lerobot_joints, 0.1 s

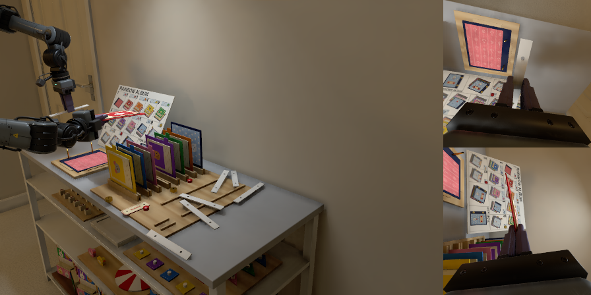R joints -33 -4 20 111 -50 12 82, 376 -191 239, 87 50 -4, 0 8 100, 5. L joints 73 39 -98 111 -75 -25 160, 406 164 212, 11 0 -99, 0 100 0, 19. Torso joints 631. Base. Camera -167 -1313 555, 66 67 -34, 71 -71 -1
{"right_j1.pos": -33.4, "right_j2.pos": -3.7, "right_j3.pos": 19.8, "right_j4.pos": 110.8, "right_j5.pos": -49.7, "right_j6.pos": 11.7, "right_j7.pos": 82.1, "right_grip.pos": 6, "left_j1.pos": 72.5, "left_j2.pos": 38.6, "left_j3.pos": -97.8, "left_j4.pos": 110.9, "left_j5.pos": -74.9, "left_j6.pos": -25.2, "left_j7.pos": 160.0, "left_grip.pos": 20, "t1.pos": 630.6, "forward.pos": 0.0, "left.pos": 0.0, "turn_left.pos": 0.0}

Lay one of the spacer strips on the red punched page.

{"right_j1.pos": -34.0, "right_j2.pos": -5.5, "right_j3.pos": 17.1, "right_j4.pos": 108.7, "right_j5.pos": -48.6, "right_j6.pos": 12.1, "right_j7.pos": 78.0, "right_grip.pos": 0, "left_j1.pos": 71.3, "left_j2.pos": 38.1, "left_j3.pos": -98.2, "left_j4.pos": 109.0, "left_j5.pos": -73.8, "left_j6.pos": -25.3, "left_j7.pos": 158.3, "left_grip.pos": 15, "t1.pos": 630.5, "forward.pos": 0.0, "left.pos": 0.0, "turn_left.pos": 0.0}
